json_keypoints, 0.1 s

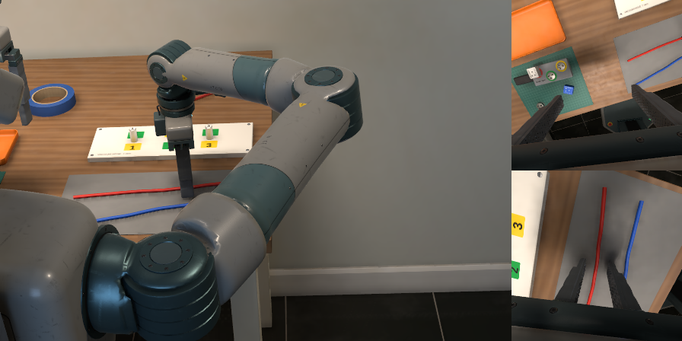R 643 -77 865, 0 0 -100, -95 -31 0, 40. L 551 245 1055, 0 0 -100, 0 -100 0, 128. Camera -648 -520 1808, 81 19 -56, 19 -98 -5
{"right": {"points": [642.8, -77.2, 985.2, 671.5, -68.0, 865.3, 614.7, -86.5, 865.1]}, "left": {"points": [551.1, 245.3, 1174.8, 550.9, 171.3, 1054.8, 550.9, 319.3, 1054.8]}}

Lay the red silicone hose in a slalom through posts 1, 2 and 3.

{"right": {"points": [642.7, -77.3, 985.3, 652.4, -74.3, 865.3, 633.4, -80.5, 865.3]}, "left": {"points": [550.9, 245.1, 1174.8, 550.8, 171.2, 1054.7, 550.8, 319.2, 1054.8]}}
